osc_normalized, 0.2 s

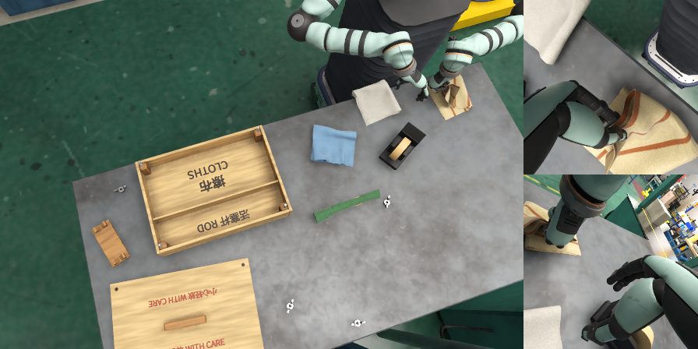R 387 -211 1003, 0 0 -100, 71 71 0, 60, tips 13 3 105, 18 76 105, 4 76 105. L 362 -28 908, 8 68 -73, -4 73 68, 0, tips 13 -31 105, 19 -40 105, 3 -40 105. Base. Camera 842 -850 2091, -29 10 -95, 31 95 1

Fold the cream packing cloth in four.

[0.000, 0.000, 0.000, 0.000, 0.000, 0.000, -0.48, 0.000, 0.000, 0.000, 0.000, 0.000, 0.000, 0.000, 0.000, 0.000, 0.004, -0.012, -0.028, 0.000, 0.000, 0.000, 1.00, 0.000, 0.000, 0.000, 0.000, 0.000, 0.000, 0.000, 0.000, 0.000, 0.000, 0.000, 0.000]
